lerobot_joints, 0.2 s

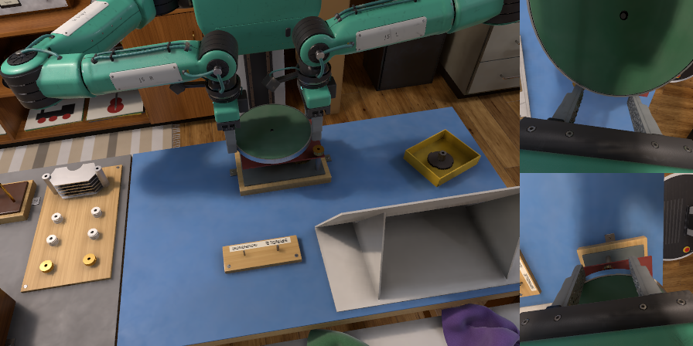R joints 90 36 -84 120 93 -97 -7, 466 -109 134, -1 -2 -100, -100 -2 1, 61. L joints 101 31 -96 119 97 -86 -2, 462 77 134, 1 2 -100, -100 -2 -1, 61. Torso joints 589. Base. Camera 1145 -76 784, -65 2 -76, 12 99 -7
{"right_j1.pos": 89.6, "right_j2.pos": 36.0, "right_j3.pos": -83.7, "right_j4.pos": 120.1, "right_j5.pos": 92.8, "right_j6.pos": -96.6, "right_j7.pos": -6.9, "right_grip.pos": 55, "left_j1.pos": 100.6, "left_j2.pos": 31.3, "left_j3.pos": -96.0, "left_j4.pos": 119.3, "left_j5.pos": 96.8, "left_j6.pos": -86.1, "left_j7.pos": -1.5, "left_grip.pos": 55, "t1.pos": 588.7, "forward.pos": 0.0, "left.pos": 0.0, "turn_left.pos": 0.0}

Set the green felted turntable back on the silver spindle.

{"right_j1.pos": 88.8, "right_j2.pos": 35.8, "right_j3.pos": -84.5, "right_j4.pos": 120.3, "right_j5.pos": 91.4, "right_j6.pos": -94.8, "right_j7.pos": -7.0, "right_grip.pos": 55, "left_j1.pos": 99.4, "left_j2.pos": 31.0, "left_j3.pos": -96.3, "left_j4.pos": 119.2, "left_j5.pos": 95.6, "left_j6.pos": -84.6, "left_j7.pos": -1.0, "left_grip.pos": 55, "t1.pos": 588.3, "forward.pos": 0.0, "left.pos": 0.0, "turn_left.pos": 0.0}
